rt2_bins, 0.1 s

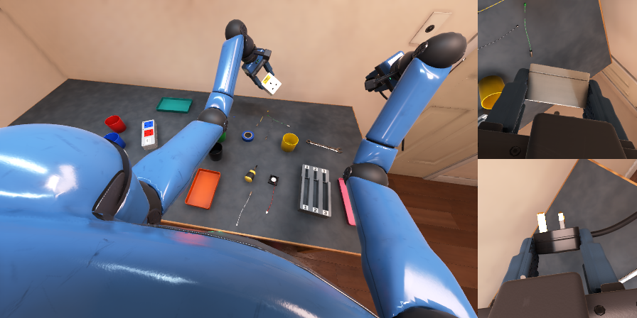R 780 -224 305, 70 6 -71, -40 -79 -46, 46. L 769 171 227, 32 -49 -81, 77 -36 53, 59. Base. Camera 95 26 635, 50 20 -84, 38 -93 0

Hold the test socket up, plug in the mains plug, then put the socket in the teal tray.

0 121 135 140 138 125 135 171 134 117 143 140 119 115 137 128 128 128
